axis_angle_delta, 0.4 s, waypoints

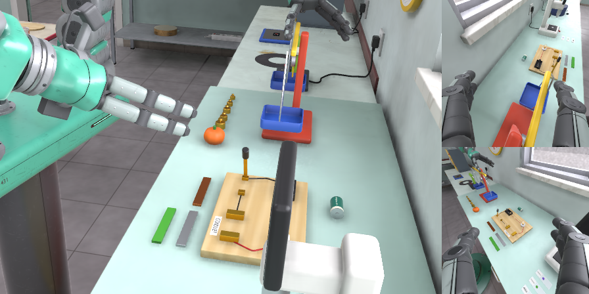R 544 -317 331, 38 80 -46, 90 -43 1, 123, tips 0 -71 146, 12 70 147, -12 70 147. L 624 356 283, 48 -65 -58, -82 -58 -2, 126, tips 0 75 145, 12 -74 147, -12 -74 147. Camera 843 -834 574, -32 83 -45, 93 38 5

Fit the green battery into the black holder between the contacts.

right position: 3.7 6.1 -2.6; rotation: -0.87 0.10 0.48 10.8; gripper: 9.2; thumb: 0.0 1.4 0.0; index: 0.0 -1.9 0.0; middle: 0.0 -1.9 0.0
left position: 0.0 0.0 0.0
